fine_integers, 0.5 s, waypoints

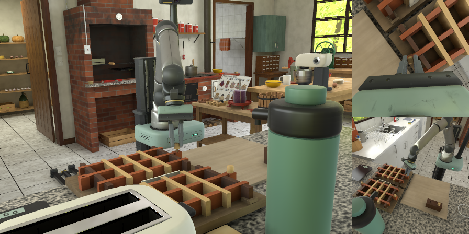R 582 -323 89, 29 -18 -94, -51 -86 0, 16. Base. Camera 1372 -896 395, -79 57 -22, 59 81 -3
58244,-32274,8888,28968,-7865,5130,1634,0,0,0

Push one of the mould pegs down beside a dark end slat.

58242,-32274,7738,28967,-7866,5135,16,-7,1,0
